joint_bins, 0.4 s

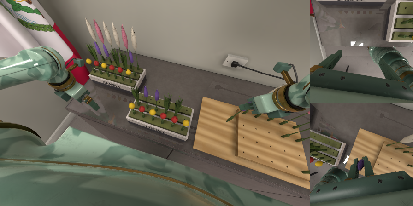R joints 76 64 -80 130 93 -88 60, 417 -224 250, 30 17 -94, 53 -85 1, 16. L joints -36 76 25 139 100 -101 59, 276 373 203, 6 -1 -100, -24 -97 0, 110. Torso joints 382. Base. Camera 115 21 637, 48 16 -86, 31 -95 0

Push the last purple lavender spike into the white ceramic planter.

129 86 123 129 131 119 114 26 128 128 128 128 128 128 128 255 128 128 128 128
